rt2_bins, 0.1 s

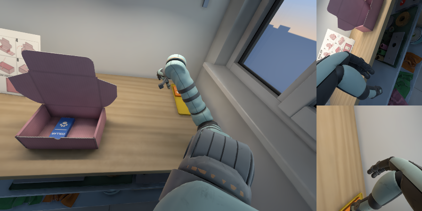R 363 -626 957, -10 -45 -89, 91 -41 10, 66, tips 12 0 105, 18 79 105, 4 79 105. L 559 329 957, 24 6 -97, -28 96 -1, 27, tips 12 -20 105, 18 -60 105, 4 -60 105. Base. Head -59 37. Camera 138 -76 1316, 29 -69 -66, -84 -51 17

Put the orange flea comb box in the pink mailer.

0 127 121 126 130 122 115 45 128 128 128 128 128 128 128 128 128 128 128 128 128 128 128 167 128 128 128 128 128 128 128 128 128 128 128 128 128 128
